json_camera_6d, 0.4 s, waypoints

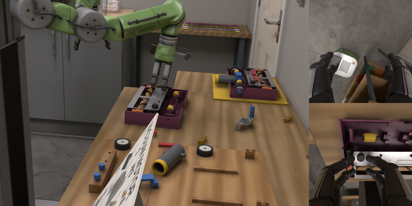R 17 -68 1498, -18 92 36, -13 34 -93, 25, tips 18 -21 147, 18 20 147, -18 20 146, -18 -21 146. L -285 -260 1928, -4 94 35, 95 -7 29, 126, tips 18 74 147, 18 -74 147, -18 -74 147, -18 74 147. Base. Camera 524, 4 -94 -35
{"right": {"position": [0.017, -0.068, 1.498], "rotation": [0.975, 0.213, -0.059, -0.131, 0.338, -0.932], "gripper": 0.025, "thumb": [0.018, -0.021, 0.147], "index": [0.018, 0.020, 0.147], "middle": [-0.018, 0.020, 0.146], "ring": [-0.018, -0.021, 0.146]}, "left": {"position": [-0.285, -0.260, 1.928], "rotation": [-0.294, -0.348, 0.890, 0.955, -0.065, 0.289], "gripper": 0.126, "thumb": [0.018, 0.074, 0.147], "index": [0.018, -0.074, 0.147], "middle": [-0.018, -0.074, 0.147], "ring": [-0.018, 0.074, 0.147]}, "base": [0.000, 0.000, 0.000]}

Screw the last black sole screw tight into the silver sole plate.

{"right": {"position": [0.022, -0.062, 1.485], "rotation": [0.684, -0.088, 0.724, 0.717, 0.268, -0.644], "gripper": 0.025, "thumb": [0.018, -0.020, 0.147], "index": [0.018, 0.020, 0.146], "middle": [-0.018, 0.021, 0.146], "ring": [-0.018, -0.020, 0.146]}, "left": {"position": [-0.285, -0.259, 1.928], "rotation": [-0.293, -0.347, 0.891, 0.955, -0.065, 0.289], "gripper": 0.126, "thumb": [0.018, 0.074, 0.147], "index": [0.018, -0.074, 0.147], "middle": [-0.018, -0.074, 0.147], "ring": [-0.018, 0.074, 0.147]}, "base": [0.000, 0.000, 0.000]}
